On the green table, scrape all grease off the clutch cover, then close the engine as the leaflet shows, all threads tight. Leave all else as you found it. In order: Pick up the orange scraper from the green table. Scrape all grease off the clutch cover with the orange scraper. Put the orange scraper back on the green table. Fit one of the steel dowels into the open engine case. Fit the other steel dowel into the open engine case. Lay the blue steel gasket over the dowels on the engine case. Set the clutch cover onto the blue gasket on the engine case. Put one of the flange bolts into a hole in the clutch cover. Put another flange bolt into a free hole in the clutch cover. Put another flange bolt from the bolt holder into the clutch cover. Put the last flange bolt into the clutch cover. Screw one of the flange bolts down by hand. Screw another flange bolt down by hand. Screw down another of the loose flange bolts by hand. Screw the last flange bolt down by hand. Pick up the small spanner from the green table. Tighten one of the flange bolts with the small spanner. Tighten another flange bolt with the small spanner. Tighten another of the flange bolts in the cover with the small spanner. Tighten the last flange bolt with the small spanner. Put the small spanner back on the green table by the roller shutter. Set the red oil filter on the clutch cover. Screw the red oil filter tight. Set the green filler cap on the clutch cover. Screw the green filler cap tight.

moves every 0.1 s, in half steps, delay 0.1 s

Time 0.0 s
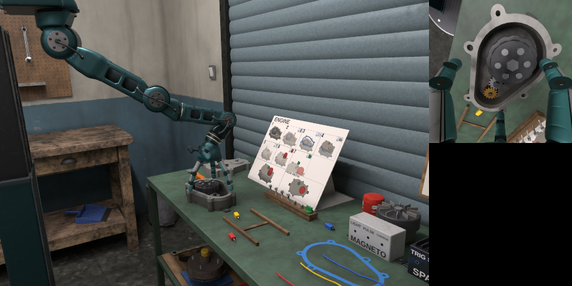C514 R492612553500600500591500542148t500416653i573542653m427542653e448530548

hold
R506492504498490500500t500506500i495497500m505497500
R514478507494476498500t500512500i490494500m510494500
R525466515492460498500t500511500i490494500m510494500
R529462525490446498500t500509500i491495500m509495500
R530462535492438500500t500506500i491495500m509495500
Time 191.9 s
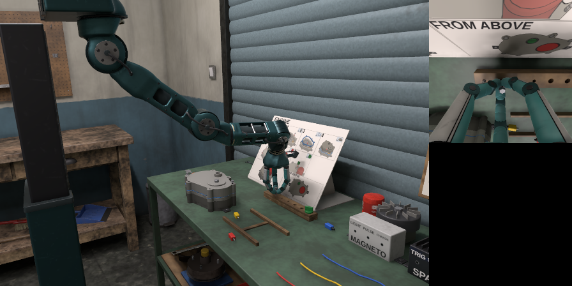C514 R551619547500600500496500400001t500494652i509505652m492505652e489548510

R500486500
R500470500
R496450498502502498500
R488432497504502496500
R472424491506502492500
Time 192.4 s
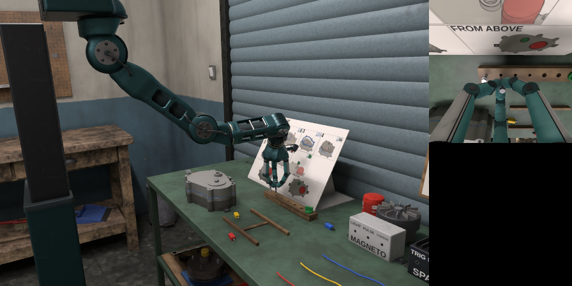C514 R551611547501600501495501400001t500494652i509505652m492505652e487551510

R453422486506502492500
R433434481504502494500
R417448478
R407468477500502502500
R403482475498502504500
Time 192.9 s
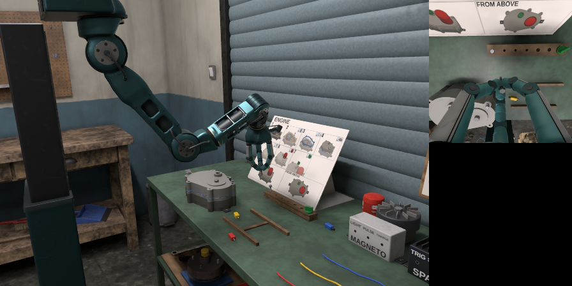C514 R535593542507600504494505400001t500494652i509505652m492505652e474563505

R401494475496502506500
R401498473496502506500
R401504473496504506500
R401508473496506508500
R407512475496506508500
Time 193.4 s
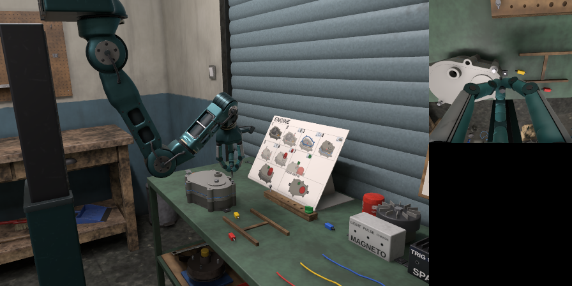C514 R508592535504600502490502400001t500494652i509505652m492505652e455573500

R419516476496506506500
R441520483498506504500
R465520490500506504500
R486514495500504502500
R496506498
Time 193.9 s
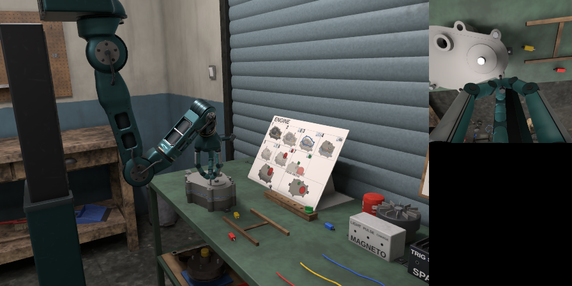C514 R492597530500600500485500401001t500494652i509505652m492505652e439577495

Ri491496495m508497496
hold
hold
R500502500496500500500
R500504502492500500500
R498506506488500501500
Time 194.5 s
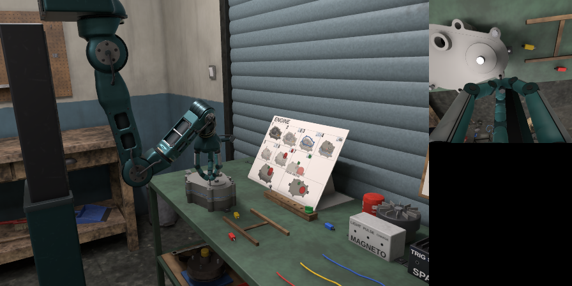C514 R491597530500600499485499401001t500494652i509505652m491505652e438577495

R498508506488500501500
R500506504492500500500
R500506502
hold
Rt500504498i491496495m508497496
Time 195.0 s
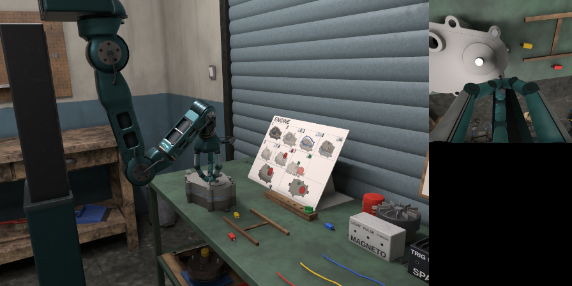C514 R491599531499600491485491402001t500494652i509505652m491505652e439577497

Ri491496495m508497496
Ri491496495m508497496
Ri491496495m508497496
Ri491496495m508497496
Ri491496495m508497496
Ri491496495m508497496
R500502500i491496495m508497496
Ri491496495m508497496
R500504500i491496495m508497496
R500504500i491496495m508497496
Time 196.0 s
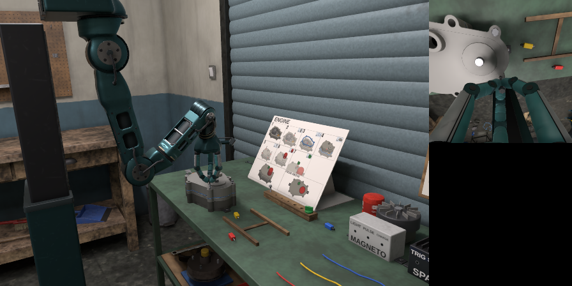C514 R491599531499600491485491402001t500494652i508505652m491505652e439577497

R498506500i491496495m508497496
R500506500i491496495m508497496
R500508500i491496495m508497496
R500510500i491496495m508497496
R500514500i491496495m508497496
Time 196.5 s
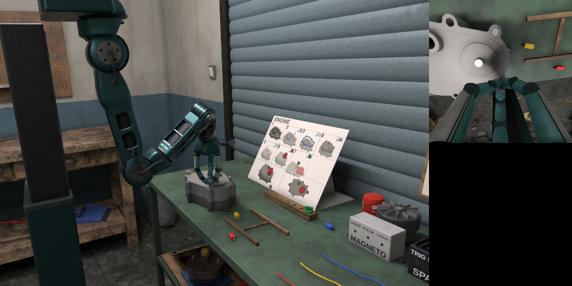C514 R491601531499600491485491402001t500494652i508505652m491505652e438577496

R500514498i491496495m508497496
R500512498i491496495m508497496
R500508500i491496495m508497496
Ri491496495m508497496
Ri491496495m508497496
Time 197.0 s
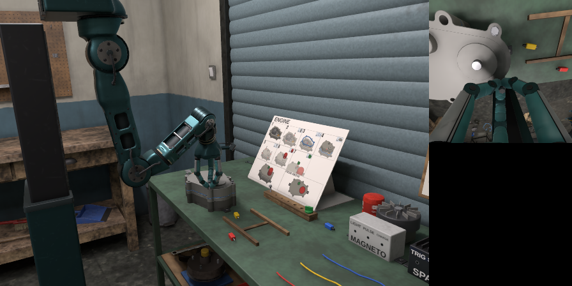C514 R491604531499600491485491402001t500494652i508505652m491505652e436578495

Ri491496495m508497496
Rt500503498i493497496m506498497
Rt500501499i498499499m502499499
Rt500499500i501500500m499500500
Rt500499500i501501500m499501500
Rt500498500i501501500m498501500
Rt500498500i502501500m498501500
